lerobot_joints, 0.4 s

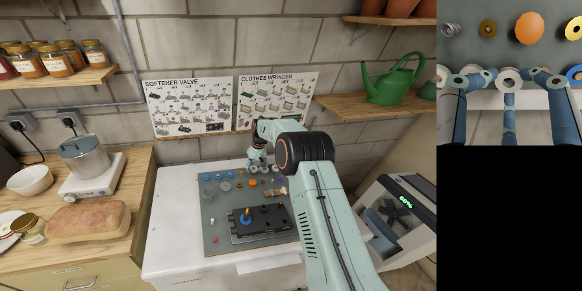R joints 7 54 59 1 61 -67, 640 -77 52, 0 0 -100, 50 87 0, 37, tips 0 -27 146, 22 13 147, -24 14 146. Torso joints 291. Base. Camera 57 197 704, 77 -12 -63, -15 -99 0
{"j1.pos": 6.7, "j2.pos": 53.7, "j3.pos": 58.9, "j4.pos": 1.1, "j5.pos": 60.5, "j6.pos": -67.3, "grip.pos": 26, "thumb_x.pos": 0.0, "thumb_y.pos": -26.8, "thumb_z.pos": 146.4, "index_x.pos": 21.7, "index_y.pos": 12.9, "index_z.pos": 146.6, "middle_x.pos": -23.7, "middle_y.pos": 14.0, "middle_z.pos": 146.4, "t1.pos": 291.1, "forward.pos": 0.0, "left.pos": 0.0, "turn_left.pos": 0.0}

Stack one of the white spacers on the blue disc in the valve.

{"j1.pos": 4.8, "j2.pos": 39.2, "j3.pos": 79.9, "j4.pos": 0.9, "j5.pos": 54.1, "j6.pos": -65.4, "grip.pos": 15, "thumb_x.pos": 0.0, "thumb_y.pos": -23.5, "thumb_z.pos": 145.5, "index_x.pos": 17.1, "index_y.pos": 9.9, "index_z.pos": 144.8, "middle_x.pos": -19.2, "middle_y.pos": 11.4, "middle_z.pos": 144.8, "t1.pos": 291.2, "forward.pos": -0.1, "left.pos": 0.0, "turn_left.pos": 0.0}
